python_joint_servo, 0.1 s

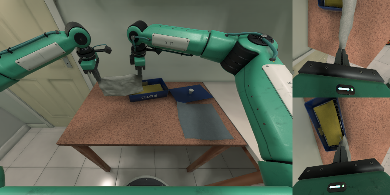R joints 109 11 -93 80 -80 89 -29, 631 38 211, 16 2 -99, -98 -14 -16, 2. L joints 100 49 -79 103 92 -102 -28, 594 260 210, 15 2 -99, -98 -14 -15, 2. Torso joints 500. Base. Head 0 43. Camera 138 1 496, 73 0 -68, 0 -100 0
right.servo_j([1.900, 0.191, -1.619, 1.399, -1.397, 1.560, -0.508])
right.gripper.move(0.002)
left.servo_j([1.741, 0.849, -1.378, 1.793, 1.611, -1.789, -0.485])
left.gripper.move(0.002)
torso.move(0.500)
base.move(0.000, 0.000, 0.000)
head.move(0.000, 0.749)

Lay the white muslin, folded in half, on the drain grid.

right.servo_j([1.895, 0.256, -1.637, 1.386, -1.460, 1.513, -0.603])
right.gripper.move(0.000)
left.servo_j([1.742, 0.743, -1.396, 1.723, 1.526, -1.745, -0.445])
left.gripper.move(0.001)
torso.move(0.501)
